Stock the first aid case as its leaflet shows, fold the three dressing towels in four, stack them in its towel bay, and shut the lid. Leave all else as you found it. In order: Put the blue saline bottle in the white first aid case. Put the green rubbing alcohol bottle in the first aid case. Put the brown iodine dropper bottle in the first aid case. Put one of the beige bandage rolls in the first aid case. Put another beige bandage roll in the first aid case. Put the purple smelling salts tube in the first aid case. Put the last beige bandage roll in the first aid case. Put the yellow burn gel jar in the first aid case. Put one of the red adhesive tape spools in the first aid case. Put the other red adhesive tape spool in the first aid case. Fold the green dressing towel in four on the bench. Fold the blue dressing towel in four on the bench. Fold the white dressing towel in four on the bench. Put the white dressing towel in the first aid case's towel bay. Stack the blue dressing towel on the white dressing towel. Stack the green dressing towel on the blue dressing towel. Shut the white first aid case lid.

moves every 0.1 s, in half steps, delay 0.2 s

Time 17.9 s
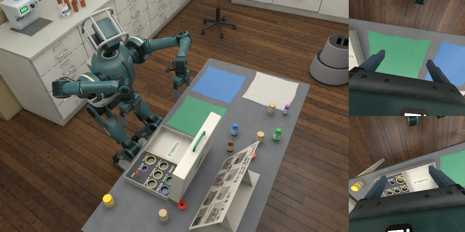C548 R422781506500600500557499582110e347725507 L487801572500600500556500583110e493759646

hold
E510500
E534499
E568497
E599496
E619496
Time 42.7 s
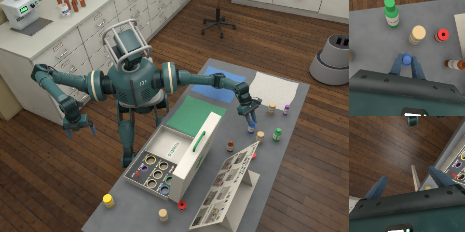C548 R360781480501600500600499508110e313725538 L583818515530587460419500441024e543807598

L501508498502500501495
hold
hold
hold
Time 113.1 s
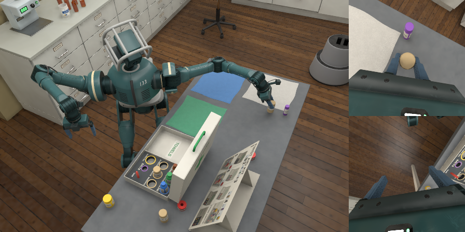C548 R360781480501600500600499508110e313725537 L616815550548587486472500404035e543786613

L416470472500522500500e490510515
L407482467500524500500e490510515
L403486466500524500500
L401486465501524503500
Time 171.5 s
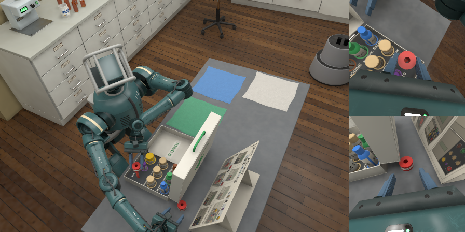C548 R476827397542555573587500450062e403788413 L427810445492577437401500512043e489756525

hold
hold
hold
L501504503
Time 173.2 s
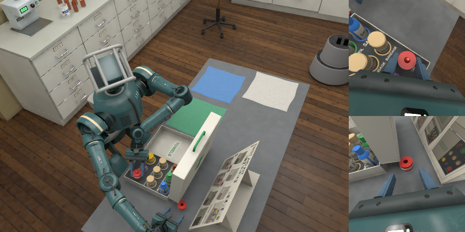C548 R476827397542555573587500450062e403788413 L426822444492577437401500512043e488762523

hold
L500502500
hold
hold
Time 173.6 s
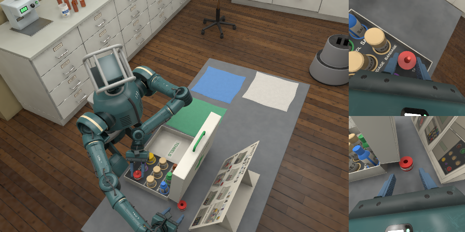C548 R476827397542555573587500450062e403788413 L426825444492577437401500512043e488764523

L500500500499500502510
hold
L500500500500500500500
hold
hold
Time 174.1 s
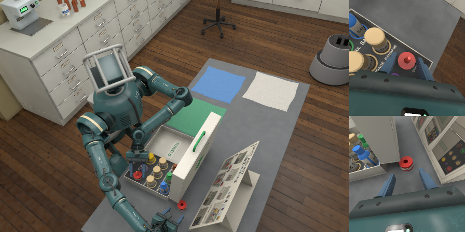C548 R476827397542555573587500450062e403788413 L426825444492577436401500512053e489764523

hold
R504504505 L501484503
R507508508 L501466503
R509512514 L502448505
R511516517500500500497 L506440510
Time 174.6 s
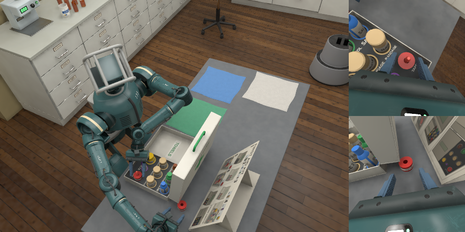C548 R477828398542555573587500450062e403789413 L426821444492577436401500512053e489762523

R510514519 L523438525503494499500e515456532
R510510516 L542448545504488500500e523458546
R508508511 L554462560506486501500e535468559
R507506508 L566476568511484501500
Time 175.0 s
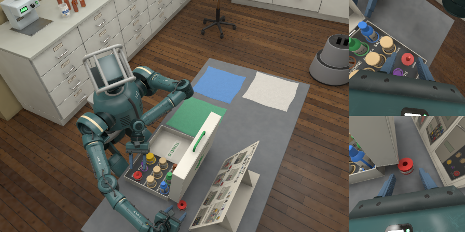C548 R479831402542555573587500450062e401790413 L431808450495578437400500508053e492753531

R505504507 L571482571511482501500
R503502506 L571486571509480500500
R503502506 L571484571510480498500
R503502506 L570484573512482499500e526482584
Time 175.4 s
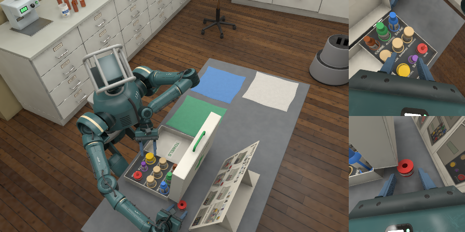C548 R480832403542555573587500450059e401791413 L444804463501581442400499496053e499750542

R503502506 L570486573511482501500
R503502506 L572488574511480501500
R505502507 L573490572512478502500
R505502507 L575492573512472504500
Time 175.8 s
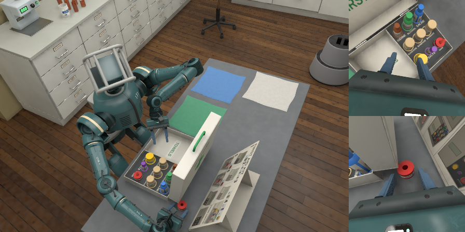C548 R481832405542555573587500450059e400791412 L462800482510586449402499480053e506748565

R503502506 L572496574512470507500
R503500506 L572498574512468507500e499506579
R503500506 L571498571512466507500e496504577
R503500506 L571498571512468507500
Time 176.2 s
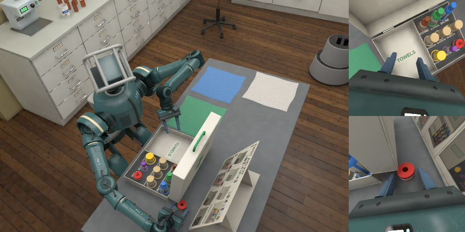C548 R482832407542555573587500450059e400791412 L478799498516590460409498459053e508750584

R503502506 L572498574512468507500
R505502507 L572498574512466507500
R503500506 L568496569512468507500
R503500506 L565496566512470507500
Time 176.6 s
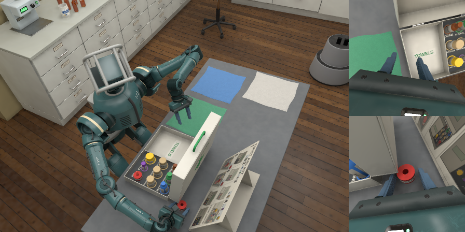C548 R483833408542555573587500450059e399791412 L491798512519594471420497440053e507752597

R503500506e499490497 L551498554509476505500
Re501492498 L536498539507482504500e489504526
L519500519
L508500506
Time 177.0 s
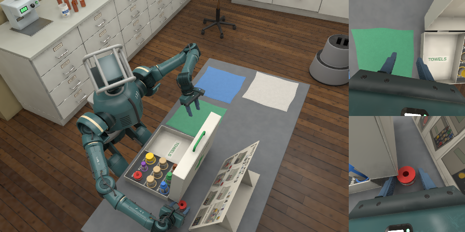C548 R483833409542555573587500450059e399790412 L504797526519597482435499424053e504756609

R502500501
hold
R500500500500500500460
R500500500500500500460
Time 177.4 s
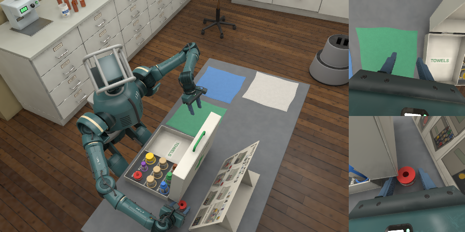C548 R484833409542555573587500450059e399790412 L505797527519597483435500424053e503756610

R500500500500500500460
R500500500500500500460
R500500500500500500490
R500500500500500500490
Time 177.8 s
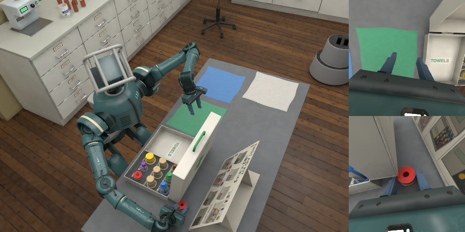C548 R484833409542555573587500450043e399790412 L505797527519597483435500424053e503756610

R500500500500500500490
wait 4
R496498495
R492496489
R487496477
R482498470
R478498468
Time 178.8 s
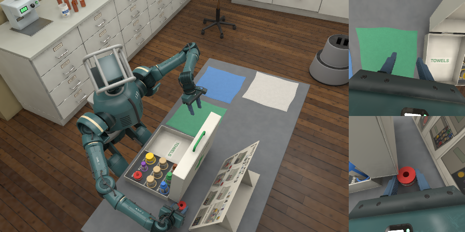C548 R482832408542555573587500450043e399790412 L505797527519597483435500424053e503756610

R475494466
R465478472
R454460480
R440442489
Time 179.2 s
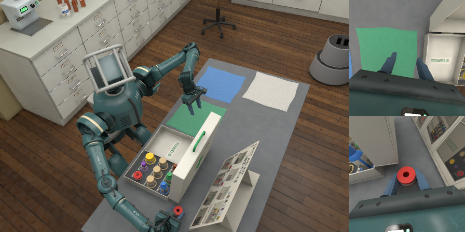C548 R478831401542555573587500450043e401790412 L505797527519597483435500424053e503756610

R434434501
R426438516
R422450532500500500500
R422464545500502500500
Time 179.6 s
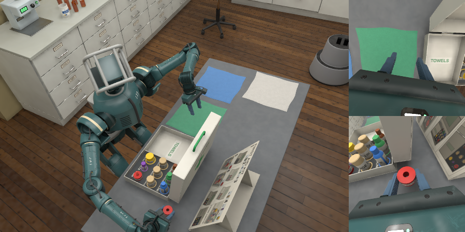C548 R464818399542555572586500450043e378783406 L505797527519597483435500424053e503756610

R425474553
R425480558500502500500
R424482559
R425484562502502501500
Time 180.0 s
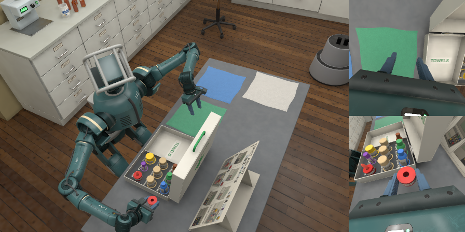C548 R449812408543555571586500448043e359781407 L505797527519597483435500424053e503756610

R428486564502502501500
R438490567500502500500
R452494570500502500500
R472498567
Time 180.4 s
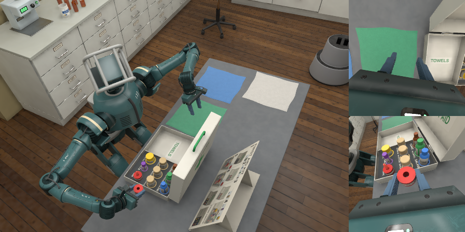C548 R430808423545555570584500446043e334778415 L505797527519597483435500424053e503756610

R489502564
R501506562
R505510559
R507512547
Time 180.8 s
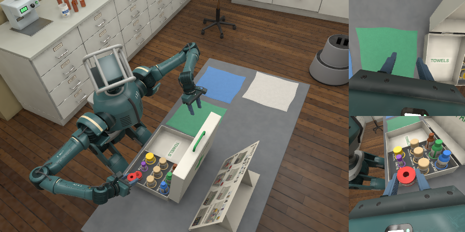C548 R425808437546555570584500446043e327777420 L505797527519597483435500424053e503756610

R508514531
R509514518
R506512510
R503506504
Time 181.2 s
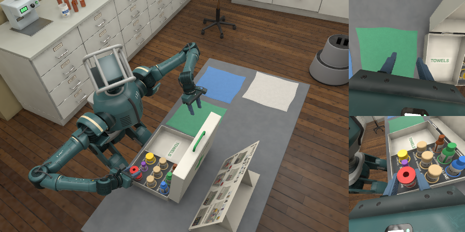C548 R427811447545555570584500446043e327777420 L505797527519597483435500424053e503756610

hold
R500500500
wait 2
R502502501
R502506501
R502510501
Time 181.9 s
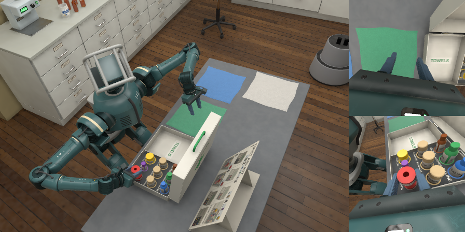C548 R427812448546555570584500446043e327777419 L505797527519597483435500424053e503756610

R502514501
R500516500
R500516500
R500518500
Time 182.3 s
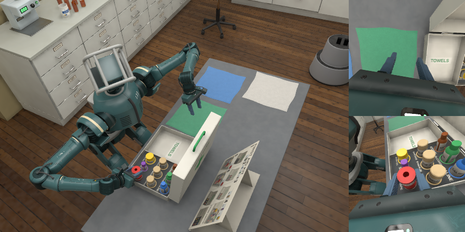C548 R428814448546555570584500446043e328778419 L505797527519597483435500424053e503756610

R500518500
R500516500
R500514500
R500512500
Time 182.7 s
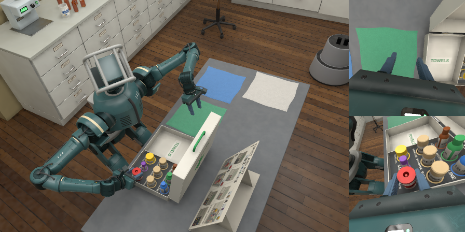C548 R428818448546555570584500446043e328778419 L505797527519597483435500424053e503756610

R500508500
R500504500
hold
hold
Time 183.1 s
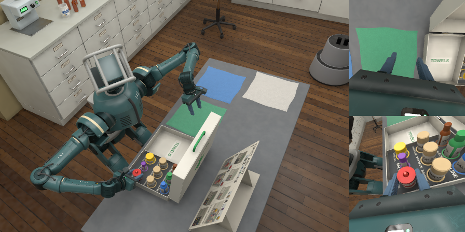C548 R428820448546555570584500446043e328778419 L505797527519597483435500424053e503756610

R500500500500500500513
hold
hold
hold
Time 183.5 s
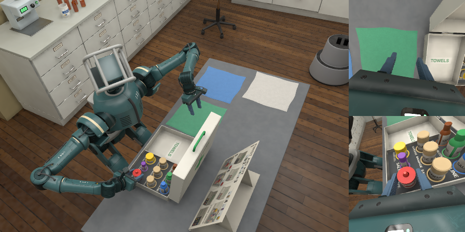C548 R428821448546555570584500446056e328778419 L505797527519597483435500424053e503756610

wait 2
R496488495
R494472490
R491458486
R490450484
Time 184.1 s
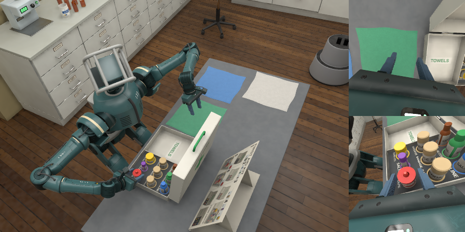C548 R427820448546555570584500446056e328778419 L505797527519597483435500424053e503756610

R493452483498506504500
R497458485494514508500
R500468487490518511500
R502476488488522514500e493504505 Le501500498
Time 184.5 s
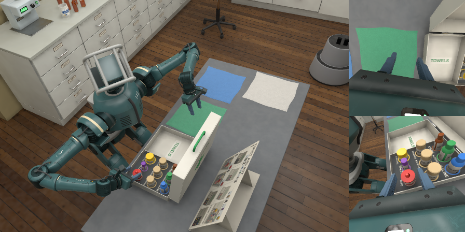C548 R426810444546556569583500444056e326777421 L505797527519597483435500424053e503756610

R504480488485524515500
R504480488486524513497
R505480487487526516497
R505478487487524516500
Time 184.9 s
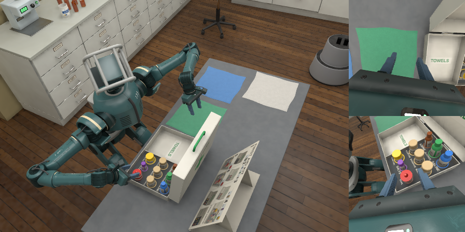C548 R426803441551568553571502430054e324777422 L505797527519597483435500424053e503757610

R504478488486522513500
R503480490487522511500
R502484492490518511500
R501490494494512508500
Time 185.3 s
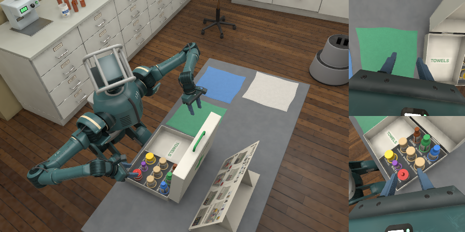C548 R427799438551577538559501419053e326777420 L505797527519597483435500424053e503757610

R500494496498506504500
hold
R500500500500500500500
hold
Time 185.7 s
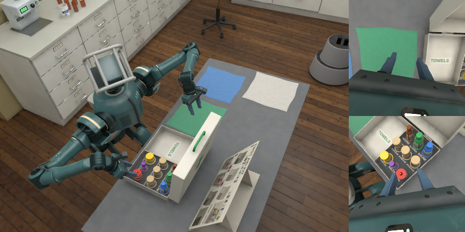C548 R427796437550582529550500413053e328776419 L505797527519597483435500424053e503757610

hold
B499503500
B497507501
B494511503
B491516504
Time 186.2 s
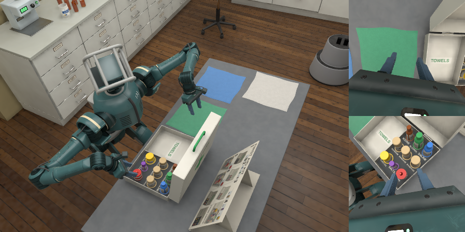C548 R427796438550582529550500414053e329776420 L506797528519597483435500424053e504756611

B489520504
B488524505
B486527506
B485530507
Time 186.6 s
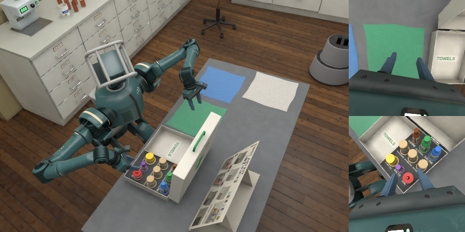C548 R429796447549582530551500414053e330776426 L506797537520597483436500423053e503756619

B484532507
B482535508
B481535508
B481536508
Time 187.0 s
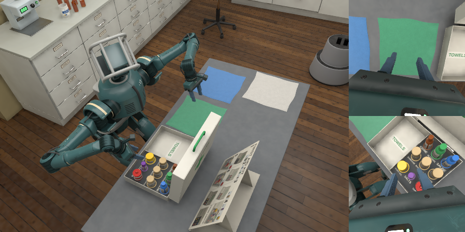C548 R434796465549582531553500415053e336776443 L509797558520597484438500421053e504757640

B481536508
B481537508
B482535507
B483533507
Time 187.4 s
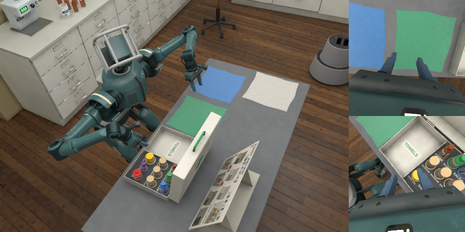C548 R438796485548582532555500417053e340776460 L510797579520597484440500420053e503757662

B484531507
B485528507
B487525506
B489522505
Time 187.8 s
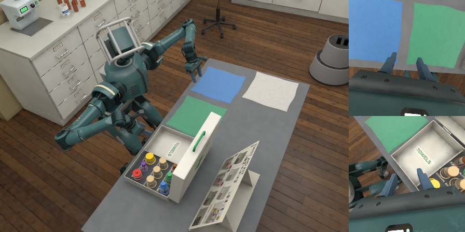C548 R440796499547582533557500418053e343776472 L511797595521597485442500419053e502757676

B491518504
B493514503
B495509502
B498504501
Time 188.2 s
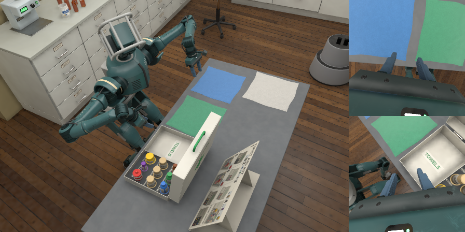C548 R442796511547582533558500419053e345776483 L511797608521597485443500418053e501757690

hold
hold
hold
hold
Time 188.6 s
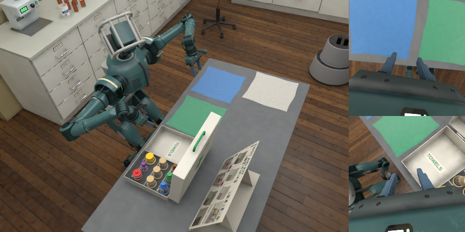C548 R442796512547582534558500419053e346776484 L511797609521597485443500418053e501757691

R500498500 L500498500
R500490500e500490500 L500490500e500490500
R500474500e500474500 L500474500e500474500
R500460500e500462500 L500460500e500460500
R500450500e503458499 L500450500e500456500
R500450500e504456498 L500450500e500456500
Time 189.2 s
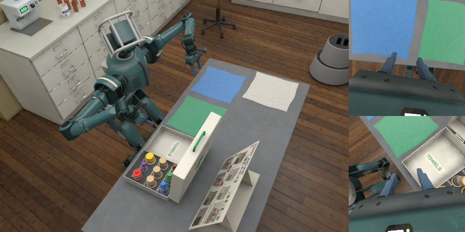C548 R442792512547582534558500419053e346771484 L511793609521597485443500418053e501751691

R500454500e501458498 L500454500e500456500
R500460500e500460500 L500460500e500460500
R500462500e499460502 L500462500e500462500
R500472500e496460502 L500470500e500464500
